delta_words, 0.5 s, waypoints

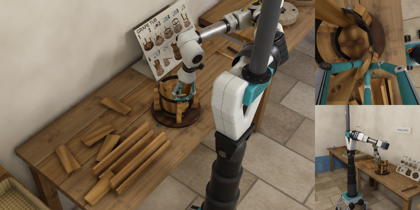R 104 1293 1325, -13 98 11, 15 13 -98, 6, tips 0 -18 198, 3 3 197, -6 3 197. Base. Camera 1459, 0 71 70, 100 0 0

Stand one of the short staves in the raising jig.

R down 2 tipaway 0 open 7t500496500i503502500m497502500 B500500500
